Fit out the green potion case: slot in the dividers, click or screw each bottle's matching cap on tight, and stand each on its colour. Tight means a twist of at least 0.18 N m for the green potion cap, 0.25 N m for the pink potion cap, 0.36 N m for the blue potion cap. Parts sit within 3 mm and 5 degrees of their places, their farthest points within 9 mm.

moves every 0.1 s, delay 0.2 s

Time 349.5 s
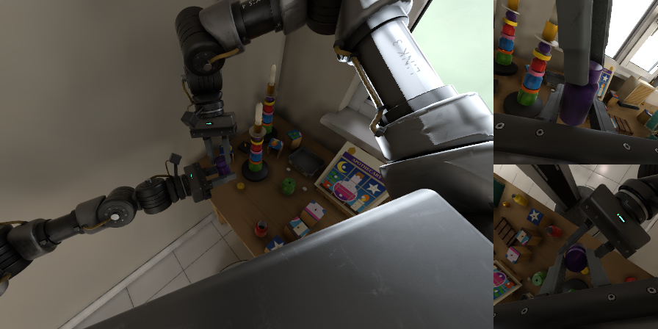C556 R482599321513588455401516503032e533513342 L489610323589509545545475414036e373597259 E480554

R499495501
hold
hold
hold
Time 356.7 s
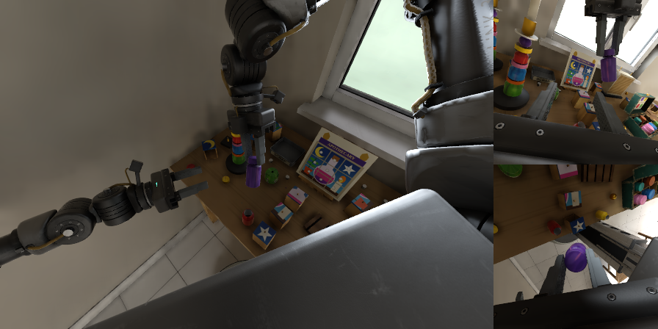C556 R505591316514588455570459441032e553496338 L470606314589508544545476414057e359589244 E480554

B496500494
B497500496
B498500498
B499500498
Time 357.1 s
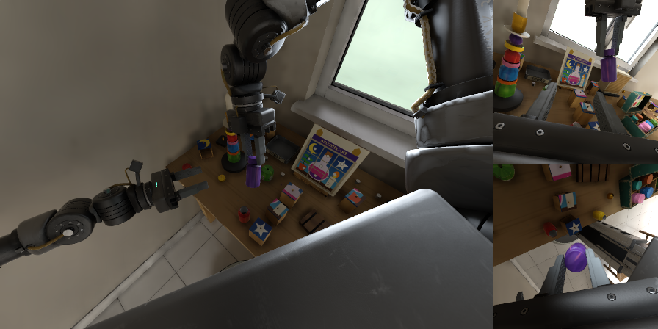C556 R505591316514588456570459441032e554496337 L470606314589508544545476414057e359589244 E480554

B498500498
B497500496
B495500493
B494500491
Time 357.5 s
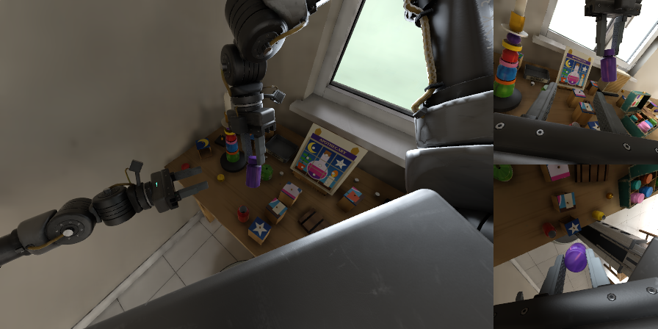C556 R505591316514588455570459441032e554496337 L470606314589508544545476414057e359589244 E480554

B492500489
B491500488
B490500486
B490500486
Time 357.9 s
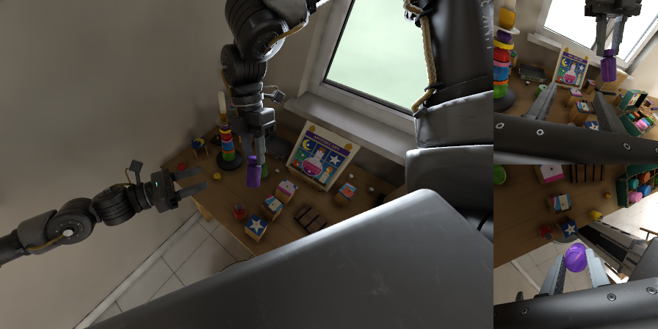C556 R505591316514588455570459441032e553496338 L470606314589508544545476414057e359589243 E480554

B490500486
B490500486
B490500486
B491500487
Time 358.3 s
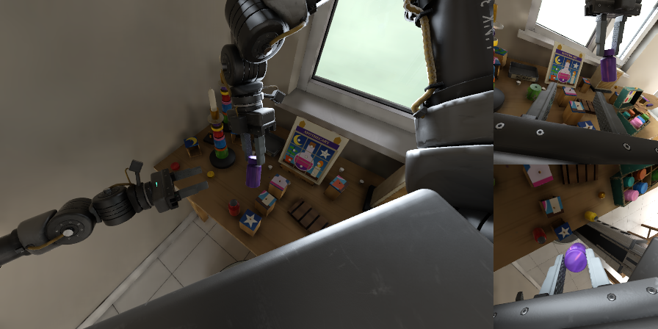C556 R505591316514588456570459441032e553496338 L470606314589508544545476414057e359589244 E480554

B492500488
B493500489
B494500492
B495500494
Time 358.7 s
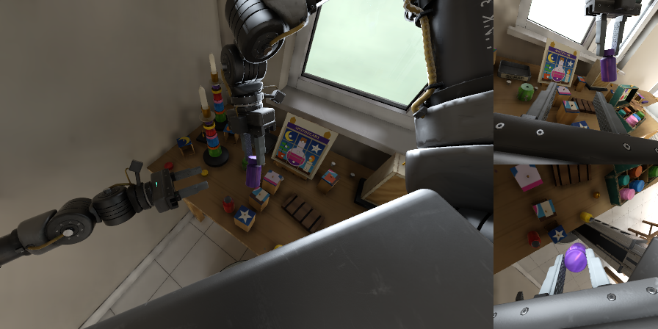C556 R505591316514588456570459441032e553496338 L470606314589508544545476414057e359589244 E480554

B497500496
hold
B499500499
B498500497
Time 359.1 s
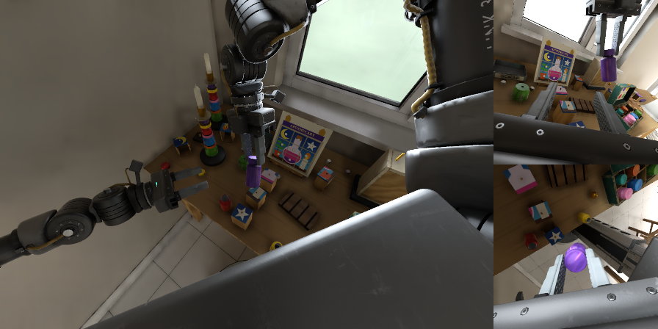C556 R505591316514589456570460441032e554496337 L470606314589508544545476414057e359589244 E480554

B496500495
B495500493
B493500491
B492500489
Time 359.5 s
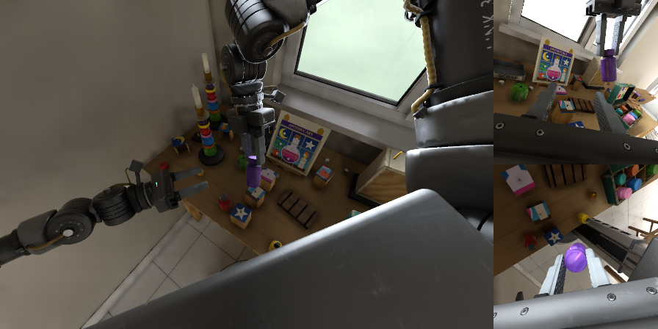C556 R505591316514588455570459441032e554496337 L470606314589508544545476414057e360589244 E480554

B491500487
B491500486
B490500486
B490500485
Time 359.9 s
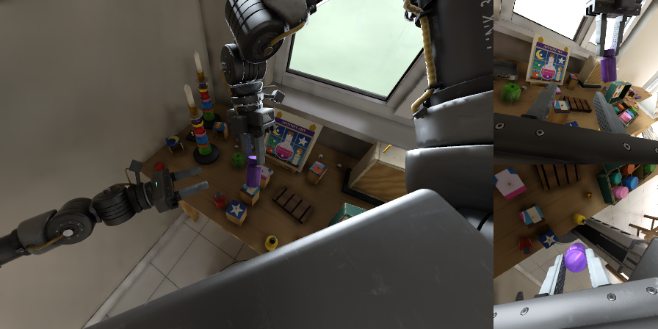C556 R505591316514588455570459441032e554496337 L470606314589508544545476414057e360589244 E480554

B490500485
B490500486
B491500488
B492500489
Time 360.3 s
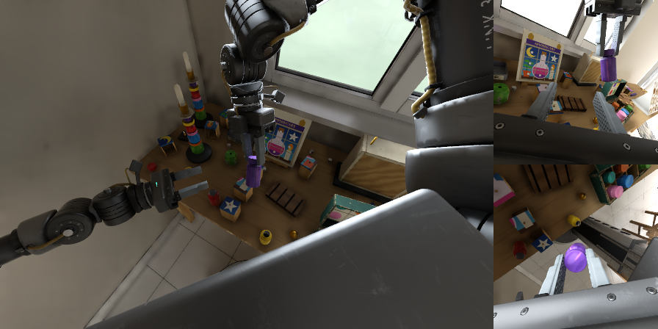C556 R505591316514588455570459441032e553496338 L470606314589508544545476414057e359589244 E480554

B493500490
B494500492
B496500494
B497500497
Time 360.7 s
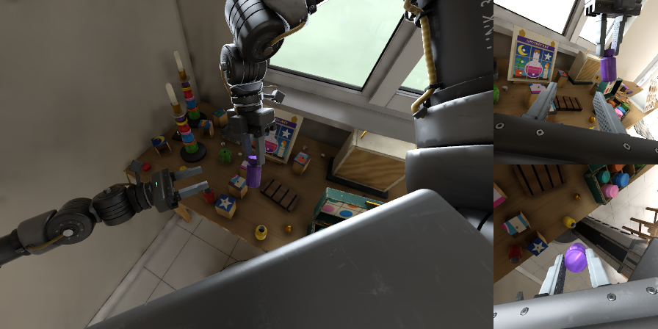C556 R505591316514588456570459441032e554496337 L470606314589508544545476414057e359589244 E480554

hold
B499500499
B498500497
B496500494
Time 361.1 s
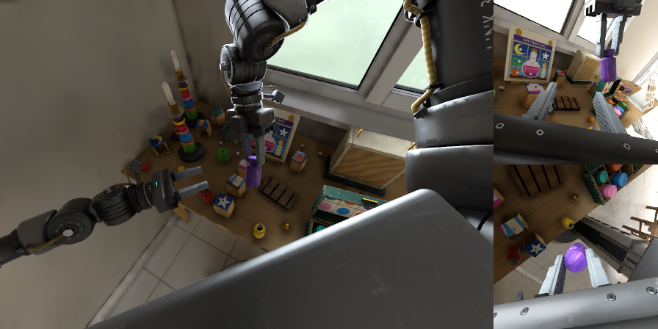C556 R505591316514588456570459441032e554496337 L470606314589508544545476414057e359589244 E480554

B494500492
B493500490
B492500488
B491500487
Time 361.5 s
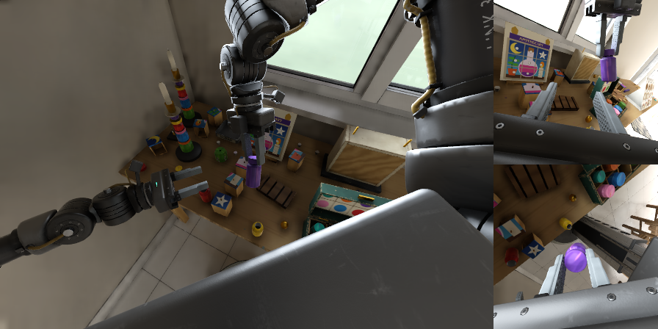C556 R505591316514588455570459441032e553496337 L470606314589508544545476414057e359589244 E480554

B490500486
B490500486
B490500486
B490500486
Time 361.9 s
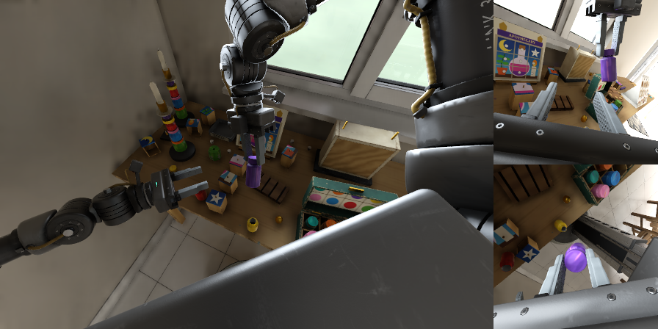C556 R505591316514588455570459441032e554496337 L470606314589508544545476414057e360589244 E480554

B491500486
B491500487
B492500489
B493500491
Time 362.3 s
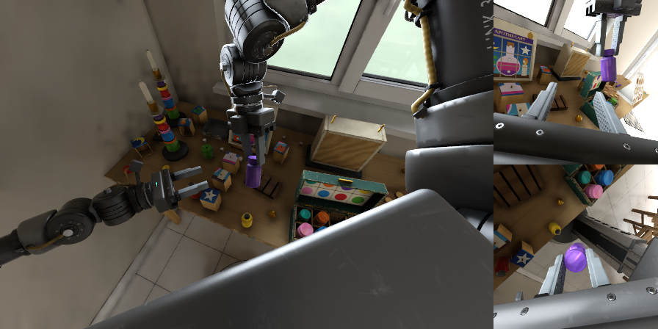C556 R505591316514588456570459441032e553496338 L470606314589508544545476414057e359589243 E480554

B495500493
B496500494
hold
B499500499
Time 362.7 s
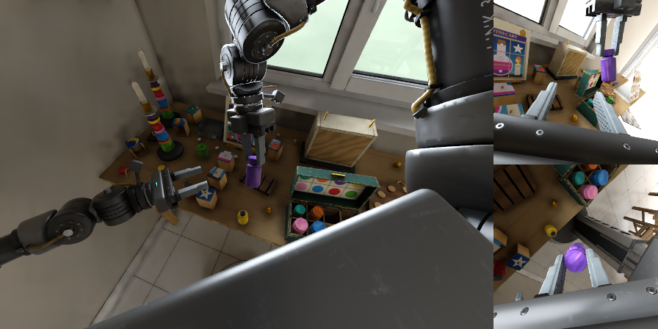C556 R505591316514589456570459441032e554496337 L470606314589508544545476414057e359589244 E480554

B498500499
B497500496
B495500493
B493500490
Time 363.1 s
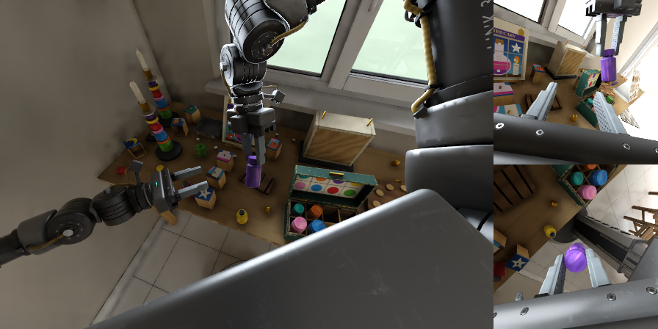C556 R505591316514588455570459441032e554496337 L470606314589508544545476414057e360589243 E480554

B492500489
B491500487
B491500486
B490500486
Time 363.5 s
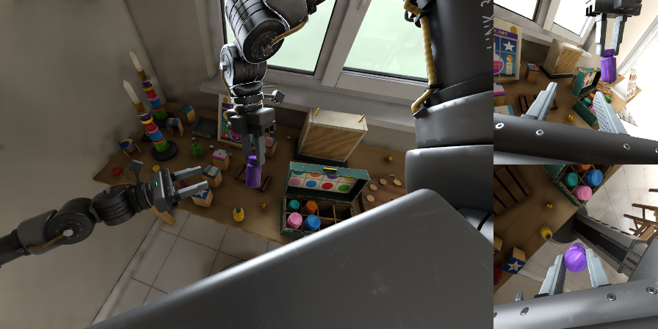C556 R505591316514588456570459441032e553496338 L470606314589508544545476414057e359589244 E480554

B490500486
B490500486
B492500487
B493500490
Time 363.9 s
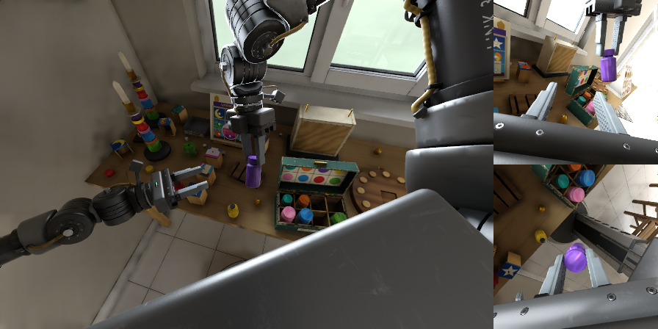C556 R505591316514588455570459441032e553496338 L470606314589508544545476414057e359589243 E480554

B494500492
B495500495
B498500497
hold
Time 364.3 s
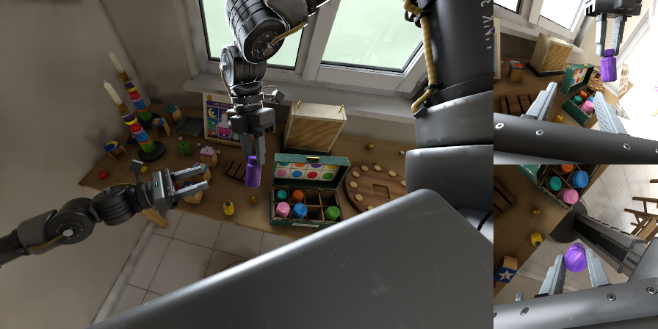C556 R505591316514588455570459441032e554496337 L470606314589508544545476414057e359589244 E480554

B500500499
B500500498
B500500497
B500500496
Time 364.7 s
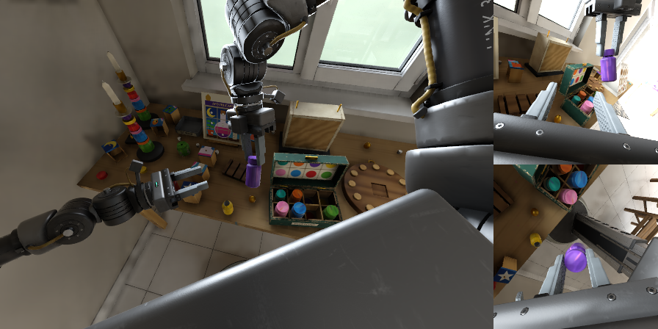C556 R505591316514588455570459441032e554496337 L470606314589508544545476414057e360589244 E480554

B500500495
B500500493
B500500492
B500500491
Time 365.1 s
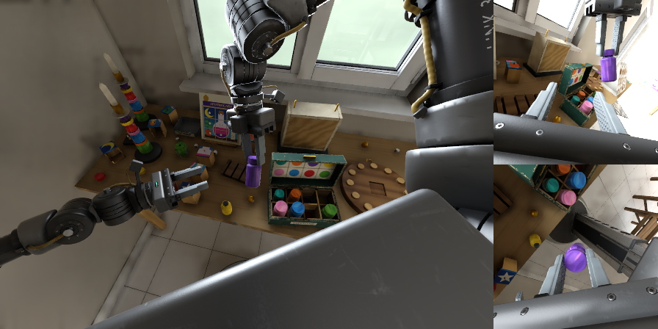C556 R505591316514588456570459441032e554496337 L470606314589508544545476414057e359589243 E480554

B500500490
B500500489
B500500488
B500500487
